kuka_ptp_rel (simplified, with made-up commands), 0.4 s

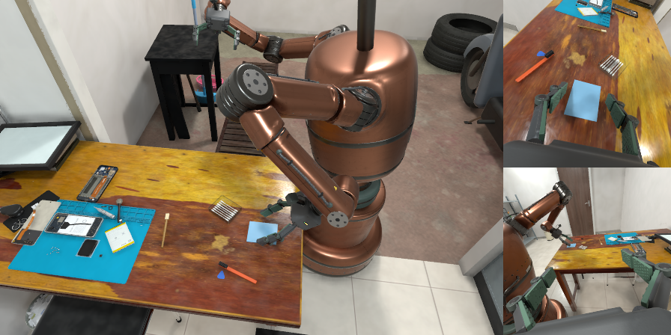R joints 59 46 -5 84 -58 90 -61, 604 -125 291, -12 96 -27, 98 15 13, 138. L joints 123 53 120 136 -74 -96 18, 343 500 40, 72 0 -70, 0 -100 0, 90. Torso joints 209. Camera 317 1023 842, 9 -68 -72, -99 -13 0

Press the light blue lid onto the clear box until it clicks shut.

L: PTP_REL {A1 -1.31, A2 1.08, A3 2.41, A4 -0.37, A5 1.24, A6 0.56, A7 -1.35}
